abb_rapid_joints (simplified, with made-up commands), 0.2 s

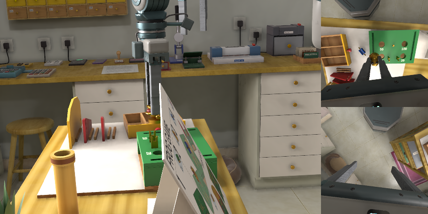R joints 96 20 -85 95 -84 97 -104, 600 -36 249, 0 0 -100, 0 100 0, 128. L joints 10 114 -38 123 97 -55 70, 347 574 129, 1 1 -100, -75 66 0, 26. Torso joints 641. Base. Camera -269 1406 406, 56 -78 -26, -82 -57 -4
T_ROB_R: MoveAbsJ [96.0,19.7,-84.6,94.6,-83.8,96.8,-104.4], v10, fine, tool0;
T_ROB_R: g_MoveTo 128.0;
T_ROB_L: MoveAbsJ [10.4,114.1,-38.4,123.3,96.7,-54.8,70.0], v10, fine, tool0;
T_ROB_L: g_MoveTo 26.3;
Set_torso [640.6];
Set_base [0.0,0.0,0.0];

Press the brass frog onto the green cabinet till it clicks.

T_ROB_R: MoveAbsJ [96.0,19.6,-84.7,94.5,-83.8,96.9,-104.5], v10, fine, tool0;
T_ROB_L: MoveAbsJ [16.8,120.6,-52.9,125.6,98.5,-47.3,57.8], v300, fine, tool0;
T_ROB_L: g_MoveTo 0.0;
